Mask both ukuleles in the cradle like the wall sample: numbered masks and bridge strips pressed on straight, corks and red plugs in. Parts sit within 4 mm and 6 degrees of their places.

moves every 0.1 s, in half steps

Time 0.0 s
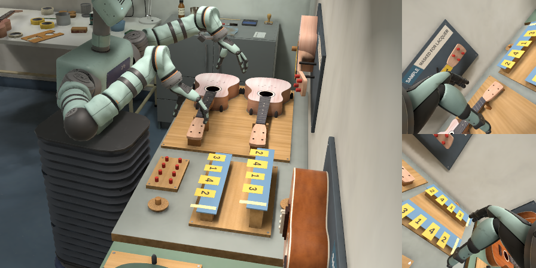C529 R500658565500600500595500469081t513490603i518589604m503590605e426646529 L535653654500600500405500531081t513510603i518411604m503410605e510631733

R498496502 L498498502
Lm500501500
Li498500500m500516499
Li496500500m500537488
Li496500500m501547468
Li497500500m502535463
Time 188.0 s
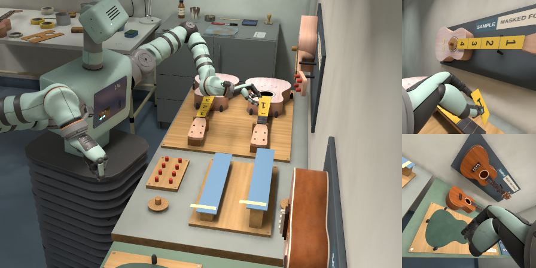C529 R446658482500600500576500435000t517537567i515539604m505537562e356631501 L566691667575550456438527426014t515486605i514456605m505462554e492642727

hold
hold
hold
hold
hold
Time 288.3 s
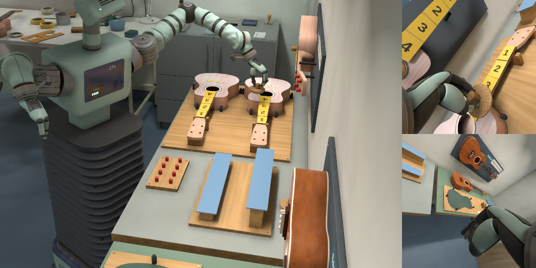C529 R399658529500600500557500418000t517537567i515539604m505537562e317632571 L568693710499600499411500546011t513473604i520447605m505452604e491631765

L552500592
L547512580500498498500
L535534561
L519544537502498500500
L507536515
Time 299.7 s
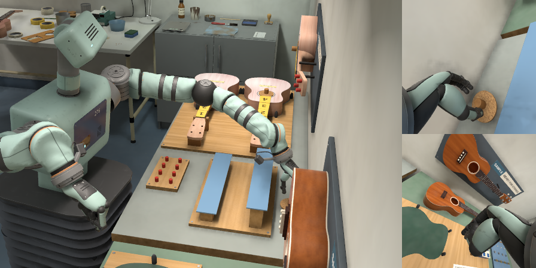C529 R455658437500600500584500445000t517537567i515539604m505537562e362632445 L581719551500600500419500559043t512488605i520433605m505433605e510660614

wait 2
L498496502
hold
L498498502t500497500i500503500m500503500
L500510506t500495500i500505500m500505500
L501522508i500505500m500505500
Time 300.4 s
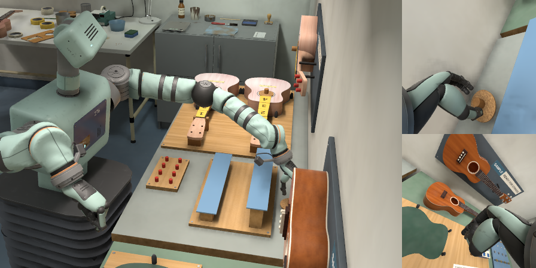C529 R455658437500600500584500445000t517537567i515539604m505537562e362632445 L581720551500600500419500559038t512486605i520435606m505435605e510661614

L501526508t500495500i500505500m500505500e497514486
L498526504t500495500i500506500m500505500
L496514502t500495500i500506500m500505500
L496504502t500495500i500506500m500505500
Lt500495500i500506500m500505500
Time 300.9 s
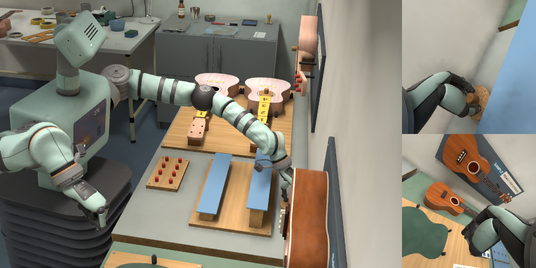C529 R455658437500600500584500445000t517537567i515539604m505537562e362632445 L582726551500600500419500559023t512479605i520444606m505443605e509664612

Lt500495500i500506500m500505500
Lt500495500i500506500m500505500
Lt500494500i500506500m500505500
Lt500497499i500502499m500501499
Lt501491497i499504498m500503498
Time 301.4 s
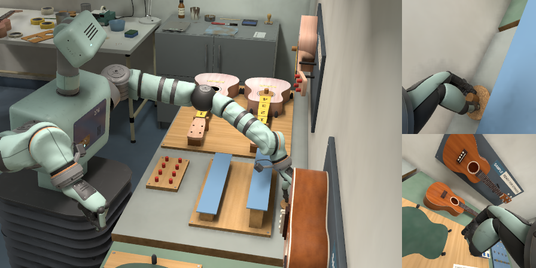C529 R455658437500600500584500445000t517537567i515539604m505537562e362632445 L582726551500600500419500559014t512476605i521449606m505448606e509664612

Lt502485495i498507497m500505497
L498494504t502482494i498509497m499507497
L498482504
L498466502m499508497
L496440502
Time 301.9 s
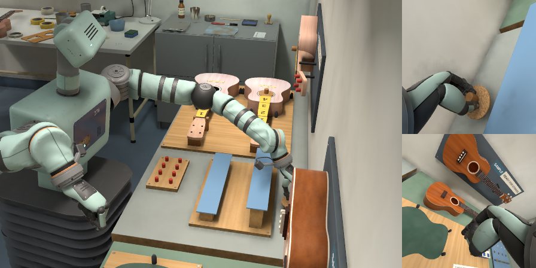C529 R455658437500600500584500445000t517537567i515539604m505537562e362632445 L582723551500600500419500559012t512474604i520449606m505448605e510662613

L496416502
L496398502
L491394507
L467404519e498436544
L443422535
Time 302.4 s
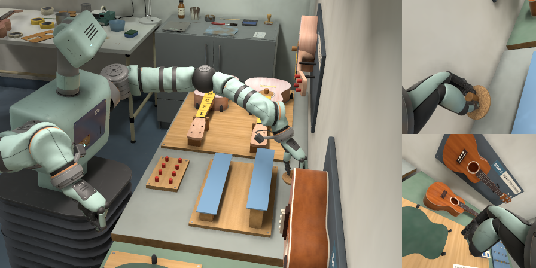C529 R455658436500600500584500445000t517537567i515539604m505537562e362632445 L579698553501600500419500559012t512474604i520449606m504449605e510647621

L422452551
L411476559
L414490571500496502500
L424496582500492502500
L444498595500488504500
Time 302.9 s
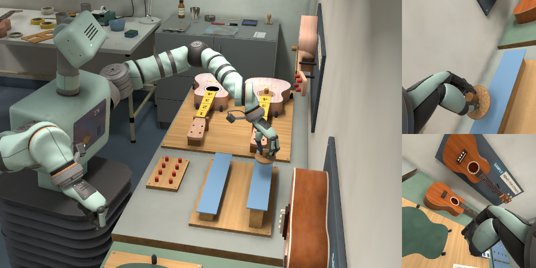C529 R454658437500600500584500445000t517537567i515539604m505537562e362632445 L558691570502600500417501556012t512474604i520449606m504449605e503636648

L462498603500486504500
L473500609500484502500
L475500610500482502500
L475500612500480502500
L475500610500480502500
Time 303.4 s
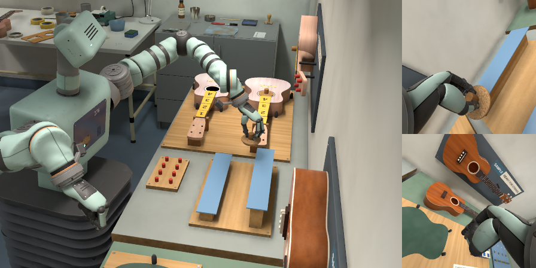C529 R455658437500600500584500445000t517537567i515539604m505537562e362632445 L550691599501600499409501542012t512474604i520449606m504449605e488634670

L477498610500482502500
L477498610502482502500
L477498610502482502500
L477498608500482500500i498510496m501507497
L477498608500480500500
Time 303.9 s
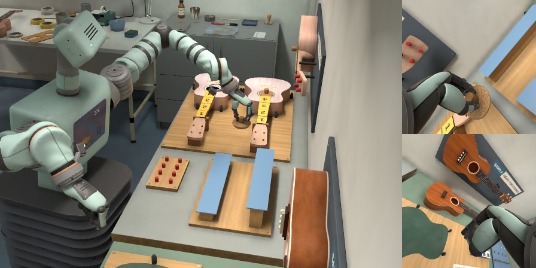C529 R455658437500600500584500445000t517537567i515539604m505537562e362632445 L545691626500600500404500528012t512474604i520449606m505449605e468633684

L477498608502480502500
L477498608502482502500
L477498608500482500500e435500519
L477498606500482500500e439502517
L477500606500482500500e445504513
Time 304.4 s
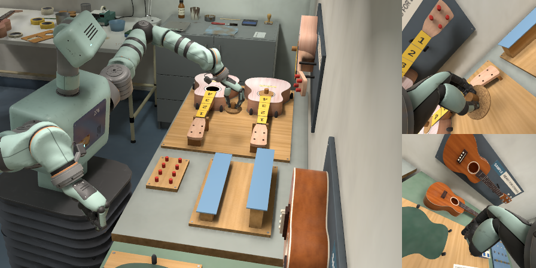C529 R455658437500600500584500445000t517537567i515539604m505537562e363632445 L538691658500600499400500509012t512474604i521450605m506449605e449632691

L477500608502482500500
L477500608502480500500
L477498606500480500500
L475500606500482500500
L475500608502482500500
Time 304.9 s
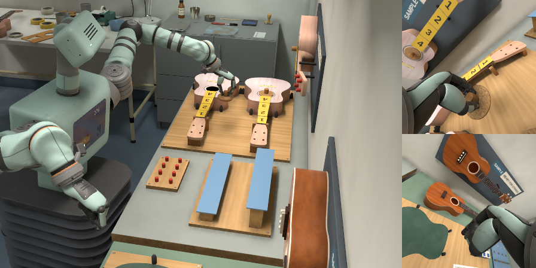C529 R455658437500600500584500445000t517537567i515539604m505537562e363632445 L533692688500600499400500491012t512474604i521450605m506449605e438632692

L478500600502482500500e486508503
L487498561
hold
L498496500
hold
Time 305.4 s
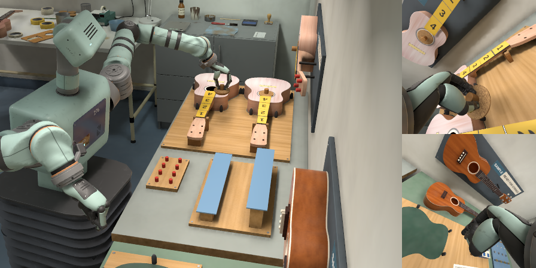C529 R455658437500600500584500445000t517537567i515539604m505537562e363632445 L530692702500600500401500483012t512474604i521450605m506449605e435633692

hold
L498496500500498500500
L492498525500494500500
L483498568500488500500
L478498598500484500500
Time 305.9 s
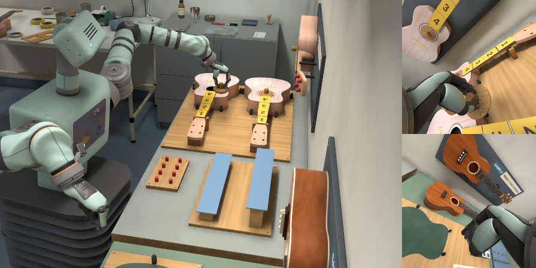C529 R455658437500600500584500445000t517537567i515539604m505537562e363632445 L529693708500600500402500478012t512474604i521450605m506449605e435633692

L475500608500482500500
L475500608500482500500
L477500608502482500500
L480512596502482500500e526520504
L484534574502486500500
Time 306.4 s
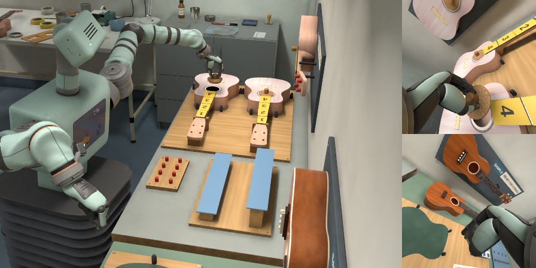C529 R455658437500600500584500445000t517537567i515539604m505537562e363632445 L523695737500600499407500463012t512474604i521450605m506449605e440636693

L488542547502492500500
L494536521
L496522504
L498506498
L498498498
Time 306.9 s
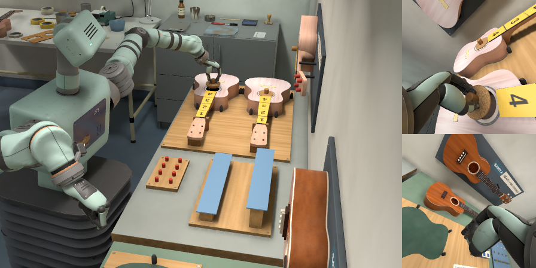C529 R455658437500600500584500445000t517537567i515539604m505537562e363632445 L522703743500600500409500459012t512474604i521450605m506449605e444639693

hold
hold
L498502496
L496510494
L496514496
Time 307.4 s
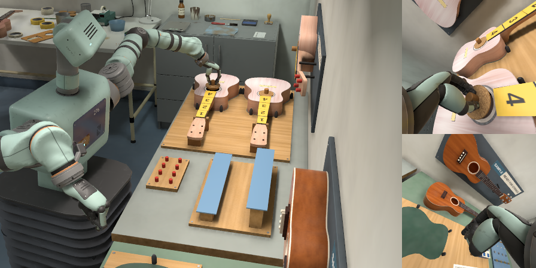C529 R455658437500600500584500445000t517537567i515539604m505537562e363632445 L521705743500600500409500459012t512474604i521450605m506449605e444639693

L498516498
L498514498
L498510498
L498504500
L498498500
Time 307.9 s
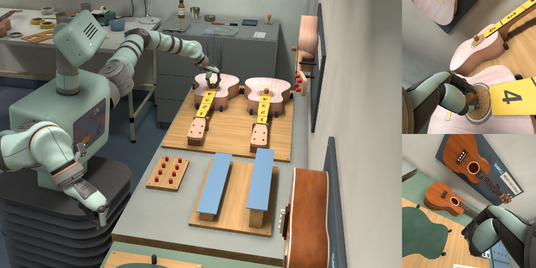C529 R455658437500600500584500445000t517537567i515539604m505537562e363632445 L521709743500600500409500459012t512474604i521450605m506449605e445640693

hold
Lt503483494i498509497m499507497
Lt503487496i498507498m499505498
Lt501496499i499502499m500502499
Lt500501500i500500499m501500500
Lt499501500i500499500m501499500
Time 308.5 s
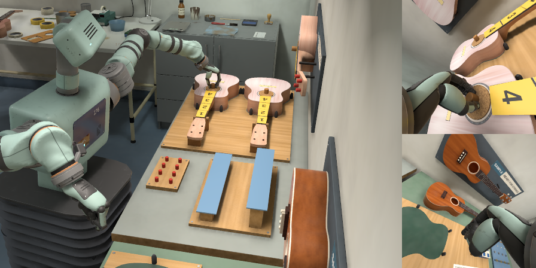C529 R455658437500600500584500445000t517537567i515539604m505537562e363632445 L521709743500600500409500459014t513475605i520449605m506448605e445640693

Lt499502500i500498500m500498500
Lt500502500i500498500m500497500
Lt500505500i500493500m500494500
Lt500512500i500489500m500489500
Lt500516499i500487500m500488500
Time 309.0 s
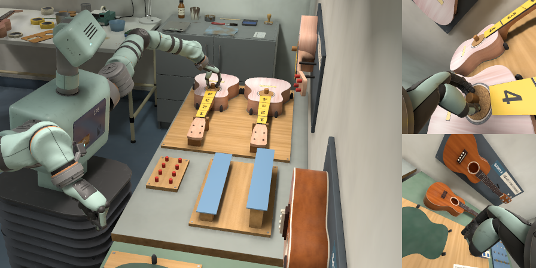C529 R455658437500600500584500445000t517537567i515539604m505537562e363632445 L521709743500600500409500459027t512481605i521441605m506441605e445640693

Lt501515499m499492500
Lt501507499i499496500
Lt500499500m499498500
Lt500496501
L498488498t500496501
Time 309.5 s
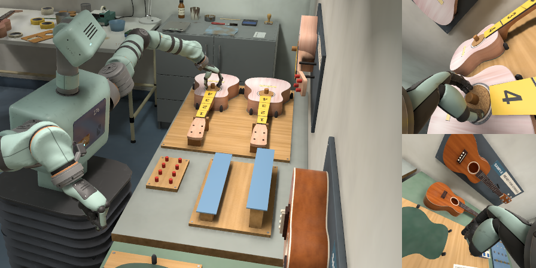C529 R455658437500600500584500445000t517537567i515539604m505537562e363632445 L521709743500600500409500459045t513490604i520433605m505433605e445640693

L498478498
L496462496
L495446492
L495440486
L495444482
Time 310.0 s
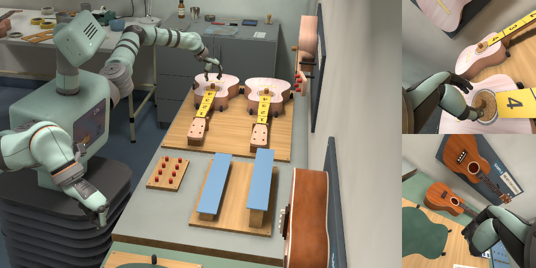C529 R455658437500600500584500445000t517537567i515539604m505537562e363632445 L521697740500600500409500459043t513489605i520433605m505432605e441637693

L495458486
L495472492
L498486496
L498494498
hold
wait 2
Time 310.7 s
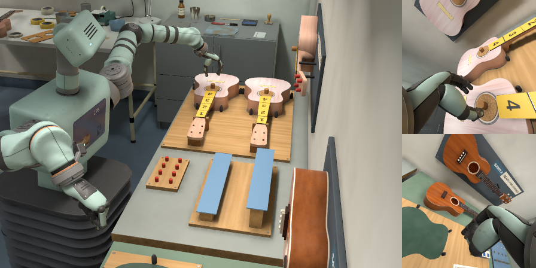C529 R455658437500600500584500445000t517537567i515539604m505537562e363632445 L521692739500600500409500459043t513489605i520433605m505432605e438635693

B499505500
B497513500
B495523500
B493532501
B491541501
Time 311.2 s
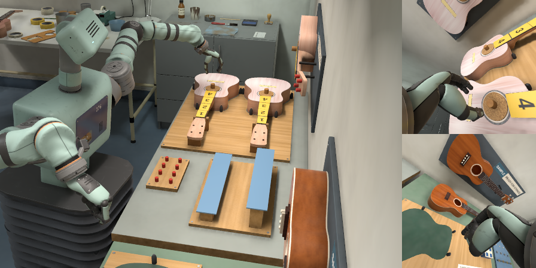C529 R456658445500600501584500445000t517537567i515539604m505537562e364632454 L521691747500600500409500459043t513489605i520433605m505432605e439635702

B490548501
B489554500
B488559500
B486563501
B486565501
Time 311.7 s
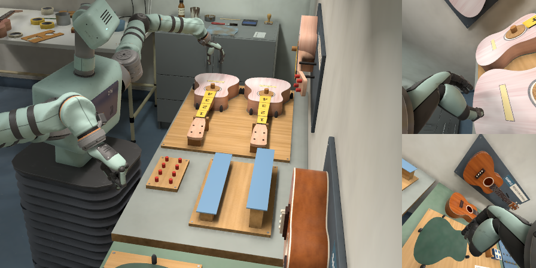C529 R460658477500600500584500446000t517537567i515539604m505537562e368632485 L525692779500600500409500459043t513489605i520433605m505432605e442635733

B486567501
B486566501
L500498500 B486564501
B487561501
B488557501
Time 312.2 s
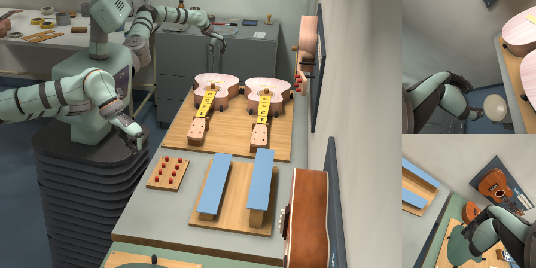C529 R464658514500600500584500446000t517537567i515539604m505537562e372632521 L528693816500600500409500459043t513489605i520433605m505432605e445635769

B489551501
B490544501
B492536500
B494527500
B496518500
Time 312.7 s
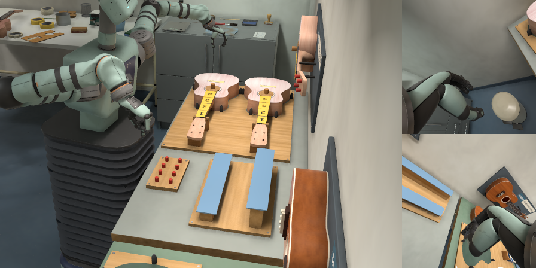C529 R467657538500600500584500446000t517537567i515539604m505537562e374632544 L530693840500600500409500459043t513489605i520433605m505432605e447635792

B498509500
hold
hold
hold
hold
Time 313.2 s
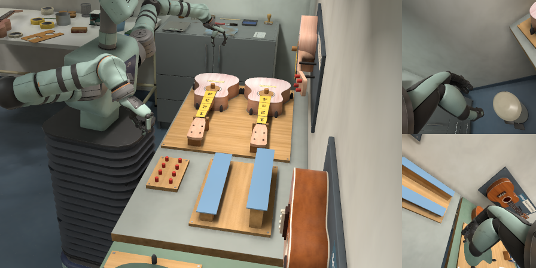C529 R467658538500600500584500446000t517537567i515539604m505537562e375632546 L530692841500600500409500459043t513489605i520433605m505432605e448635795

hold
hold
hold
hold
L499496484500504500500i500501500m500501500
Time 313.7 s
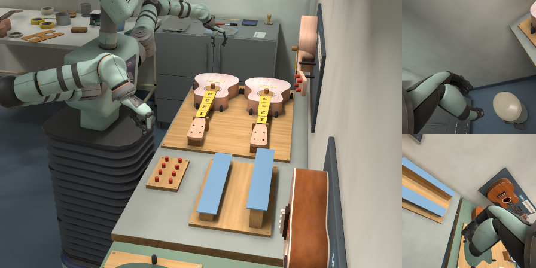C529 R467658539500600500584500446000t517537567i515539604m505537562e375632546 L530693842500600500409500459043t513489605i520433605m505432605e448635795

L501498468500508500500t500496500i500505500m500505500
L503498444500512500500
L503500419500518500500t500495500i500505500m500505500
L506500401500524500500t500499500i501500500m500501500
L507500393498526500500t500495499i500502500m500502500
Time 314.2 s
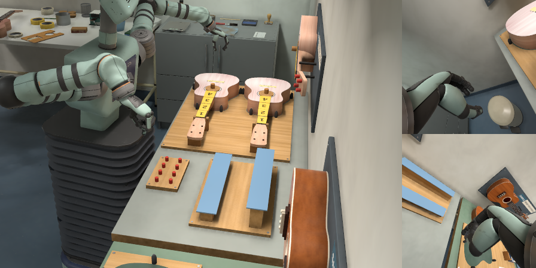C529 R467658539500600500584500446000t517537567i515539604m505537562e375632546 L531693827500600501405500469034t513485605i520438605m505438605e442633794

L509502389498526500500t500498500i500501500e486500499
L509504389498528500500t500495499i500503499
L509502389498528500500t500490498i499506499m500505499
L509502389498526500500t499500500i500499500m501500500
L509502389498526500500i500498501
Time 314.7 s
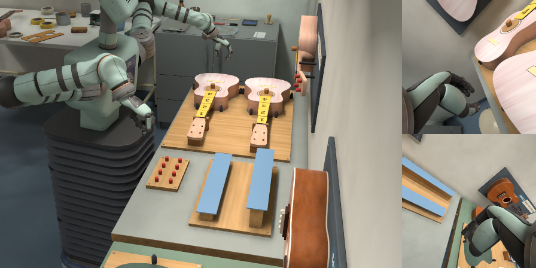C529 R467658539500600500584500446000t517537567i515539604m505537562e375632546 L534695797500600500400500494023t513477603i520442605m505441605e441631794

L509502389498528500500t500505501m500498501
L509502389498528500500e524504502
L509504391498526500500e530508504
L509504391500526500500
L507502391500528498500
